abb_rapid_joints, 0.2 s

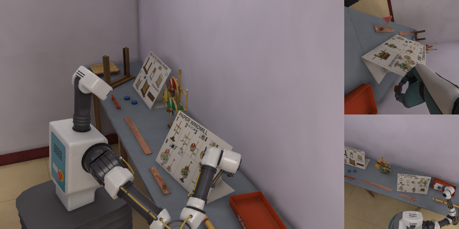R joints 33 59 118 91 -77 -71, 525 -308 972, 63 1 -77, -2 100 0, 5, tips 15 32 124, 16 60 125, 6 45 63, -10 43 56, -22 42 51. Torso joints 233. Base. Camera -411 -1207 1917, 52 72 -47, 81 -58 1
MoveAbsJ [32.8,59.3,118.4,91.4,-76.8,-70.8], vmax, fine, tool0;
g_MoveTo 5.3;
Set_thumb [15.4,32.2,124.1];
Set_index [16.0,60.3,125.4];
Set_middle [6.5,44.7,62.7];
Set_ring [-9.9,43.0,55.8];
Set_little [-21.8,42.1,50.9];
Set_torso [232.9];
Set_base [0.0,0.0,0.0];

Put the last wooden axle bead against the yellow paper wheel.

MoveAbsJ [32.9,56.4,117.0,89.6,-79.5,-71.2], vmax, fine, tool0;
g_MoveTo 0.0;
Set_thumb [16.1,43.2,120.2];
Set_index [17.1,48.6,121.1];
Set_middle [6.4,44.7,62.6];
Set_ring [-10.0,43.2,55.6];
Set_little [-21.5,42.2,51.0];
Set_torso [257.2];
Set_base [0.1,0.2,0.0];
